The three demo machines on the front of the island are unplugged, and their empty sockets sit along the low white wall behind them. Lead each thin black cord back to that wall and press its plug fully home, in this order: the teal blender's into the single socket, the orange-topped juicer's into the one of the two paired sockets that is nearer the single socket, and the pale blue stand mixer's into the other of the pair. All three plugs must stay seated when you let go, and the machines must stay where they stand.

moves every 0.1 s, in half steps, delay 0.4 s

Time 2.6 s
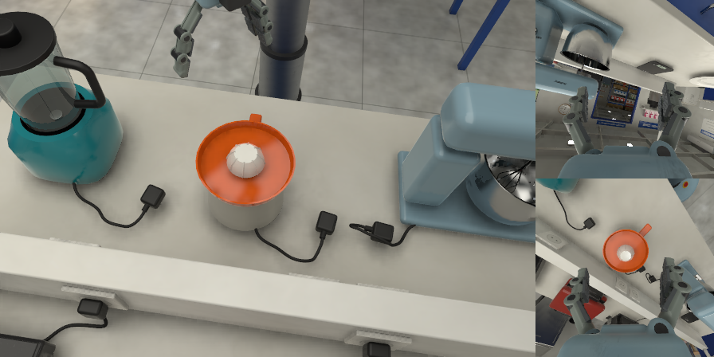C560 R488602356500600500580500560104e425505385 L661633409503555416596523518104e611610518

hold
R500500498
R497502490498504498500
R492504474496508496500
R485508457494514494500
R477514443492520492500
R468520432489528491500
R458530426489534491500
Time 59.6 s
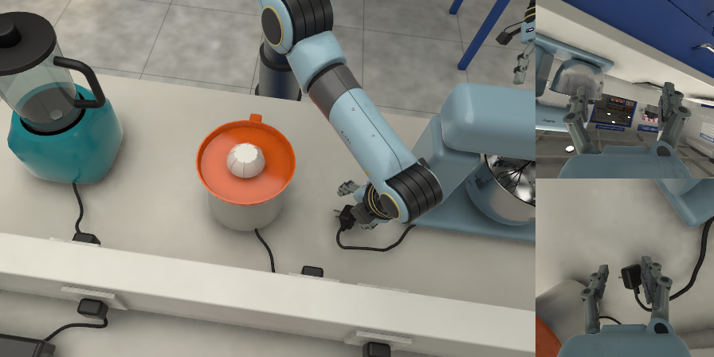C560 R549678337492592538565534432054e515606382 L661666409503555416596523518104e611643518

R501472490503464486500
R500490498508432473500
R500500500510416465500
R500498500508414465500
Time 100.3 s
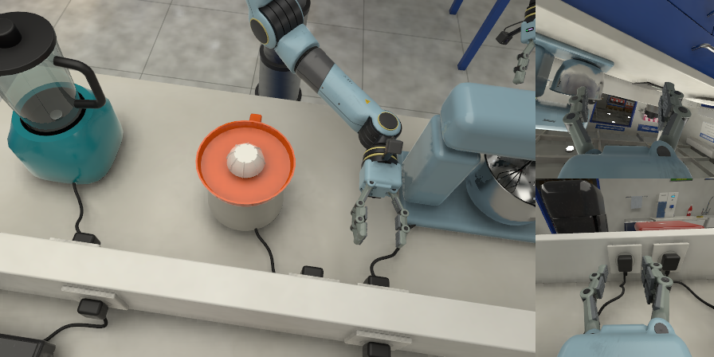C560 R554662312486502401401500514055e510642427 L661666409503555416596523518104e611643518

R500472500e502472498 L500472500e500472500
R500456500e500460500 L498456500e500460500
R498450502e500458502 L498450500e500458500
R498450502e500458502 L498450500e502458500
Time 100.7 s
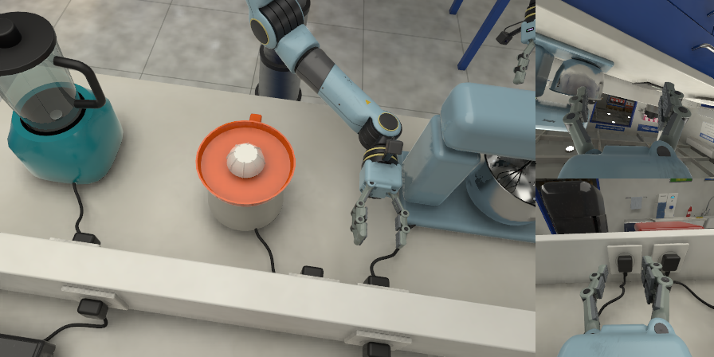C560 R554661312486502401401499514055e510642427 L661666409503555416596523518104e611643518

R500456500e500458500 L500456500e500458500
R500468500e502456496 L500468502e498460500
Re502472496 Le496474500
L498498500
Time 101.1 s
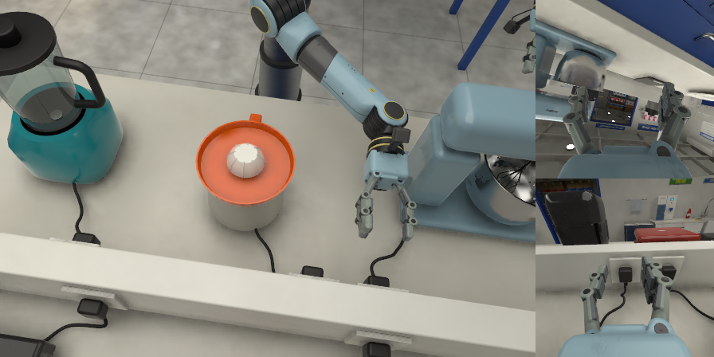C560 R554652312486502401401500514055e510635427 L661656409503555416596523518104e611636518

hold
hold
hold
hold
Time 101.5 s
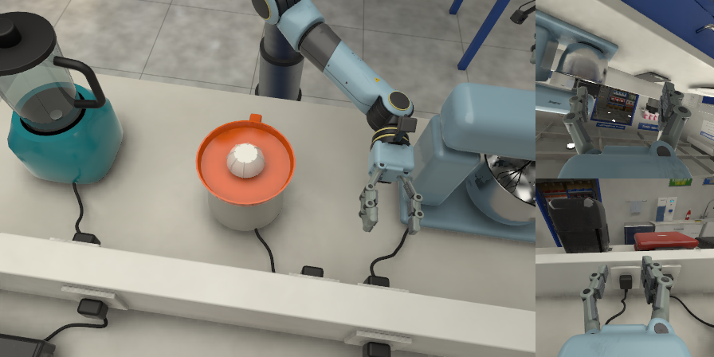C560 R554647312486502401401500514055e510626426 L661651409503555417596523518104e611627518

R500498500
hold
hold
hold
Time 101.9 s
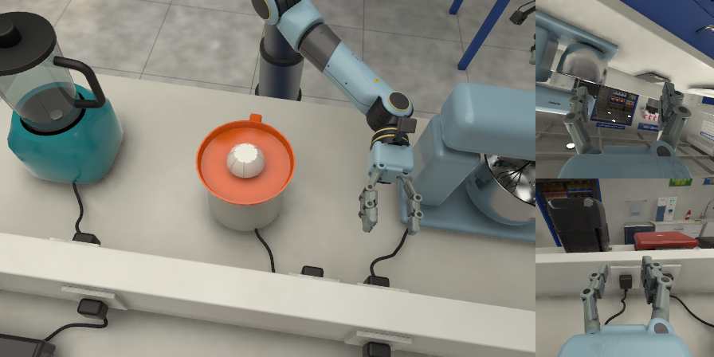C560 R554647312486502401401500514056e510626427 L661651409503555416596523518104e611628518

hold
hold
hold
hold
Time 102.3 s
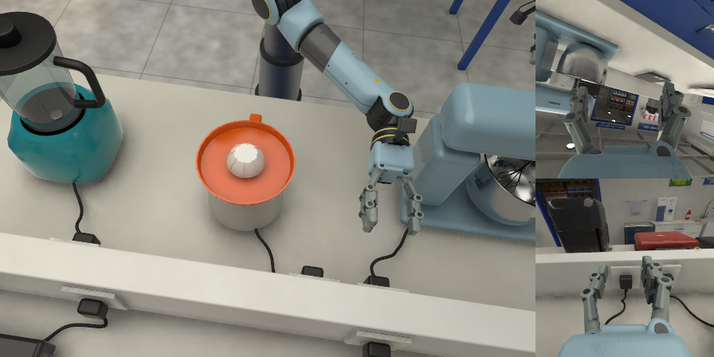C560 R554647312486502401401500514056e510626426 L661651409503555416596523518104e611628518

done
